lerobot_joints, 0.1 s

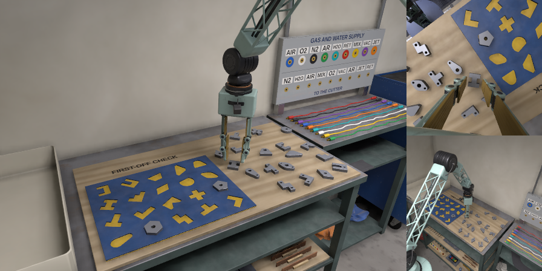R joints 83 44 100 1 36 -128, 130 -789 926, 1 0 -100, 70 -72 0, 49. Torso joints 154. Base. Camera 714 -21 1485, -45 -77 -45, -86 51 0
{"j1.pos": 83.1, "j2.pos": 44.0, "j3.pos": 100.1, "j4.pos": 1.1, "j5.pos": 36.1, "j6.pos": -128.3, "grip.pos": 28, "t1.pos": 154.0, "forward.pos": 0.0, "left.pos": 0.0, "turn_left.pos": 0.0}

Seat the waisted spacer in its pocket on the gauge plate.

{"j1.pos": 82.8, "j2.pos": 44.1, "j3.pos": 100.4, "j4.pos": 0.2, "j5.pos": 35.5, "j6.pos": -127.3, "grip.pos": 28, "t1.pos": 154.0, "forward.pos": -0.1, "left.pos": 0.0, "turn_left.pos": 0.0}
